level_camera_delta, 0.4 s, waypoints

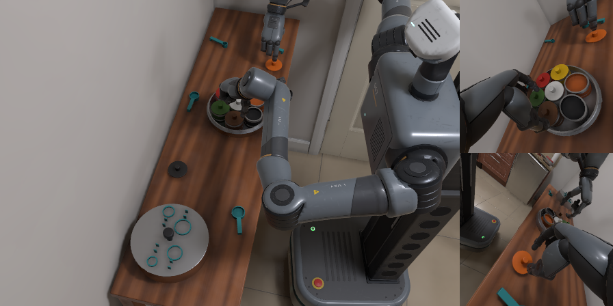R 154 1146 1188, -1 100 1, -27 0 -96, 17, tips 17 23 123, 26 70 125, 6 44 75, -13 40 67. L 20 1111 927, -5 100 -3, 56 0 -83, 43, tips 17 -5 123, 27 -86 125, 6 -43 74, -13 -40 66. Base. Camera 1209, 0 83 56, 100 0 0

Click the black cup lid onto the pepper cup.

R500500500500500500501t500500500i501500500m500500500r500500500 L393519394502472497501t500500500i499500500m500500501r500500501 B500500500
